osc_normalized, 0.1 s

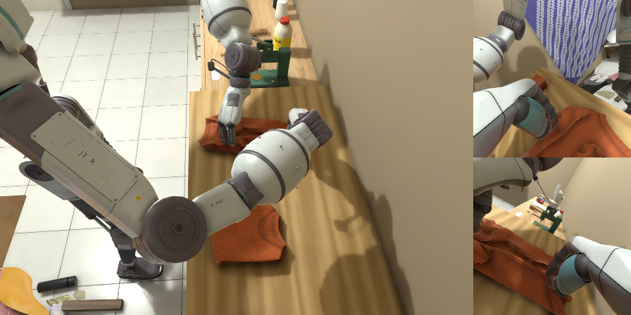R 668 -15 58, -1 13 -99, 21 97 12, 0, tips 23 52 151, 32 68 154, 6 66 153. L 465 -4 69, 0 -9 -100, 25 97 -8, 0, tips 21 -52 151, 30 -69 155, 6 -66 153. Base. Camera 437 -731 922, 4 60 -80, 100 -7 0

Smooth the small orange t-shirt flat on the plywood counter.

[0.002, 0.011, -0.006, 0.014, 0.001, 0.007, 1.00, 0.000, 0.000, 0.000, 0.000, 0.000, 0.000, 0.000, 0.000, 0.000, 0.005, 0.016, -0.001, -0.014, -0.002, 0.014, 1.00, 0.000, 0.000, 0.000, 0.000, 0.000, 0.000, 0.000, 0.000, 0.000, 0.000, 0.000, 0.000]
